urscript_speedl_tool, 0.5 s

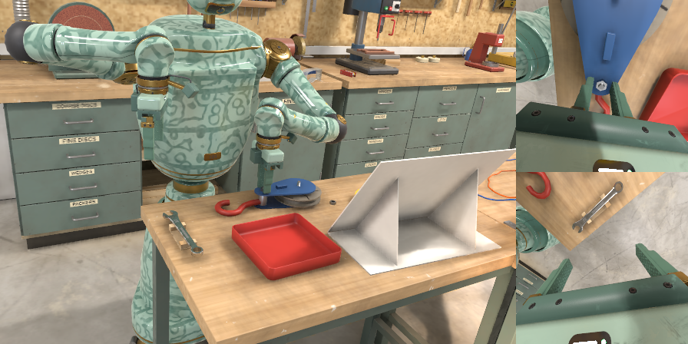R -201 378 985, 1 100 0, 3 0 -100, 110. L 64 561 1202, 0 100 -1, 41 0 -91, 29. Base. Camera 622, 3 40 92, 100 -8 0

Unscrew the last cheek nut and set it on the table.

speedl(in_tool([0.000, 0.000, 0.000, 0.00, 0.00, 0.00]), a=5) # right
rq_move(0) # right
speedl(in_tool([0.000, 0.001, -0.001, -0.01, 0.00, -0.10]), a=5) # left
rq_move(255) # left
set_base([0.000, 0.000, 0.000])
